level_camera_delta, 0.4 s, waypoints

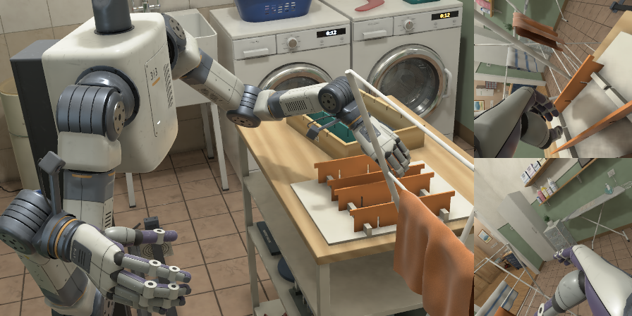R -123 502 736, 94 27 20, 22 -4 -97, 96, tips 15 -12 123, 21 106 124, 4 106 125, -13 107 122, -28 104 102. L 304 743 1380, 47 86 19, -31 -4 95, 17, tips 15 -31 124, 21 -63 126, 4 -62 125, -13 -64 122, -27 -65 110. Base. Camera 851, -3 44 90, 100 8 0

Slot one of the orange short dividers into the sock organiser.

R500500500 L500511435498523501499t500500500i500500500m500500500l500500500 B500500500
